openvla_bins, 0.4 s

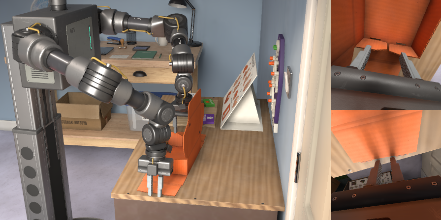R -35 277 1422, -3 97 23, 97 8 -24, 22. L 79 86 1742, 3 94 35, -94 -9 32, 66. Base. Camera 785, -2 -93 -36

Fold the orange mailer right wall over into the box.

129 126 133 126 129 120 50 128 128 128 128 128 128 155 128 128 128
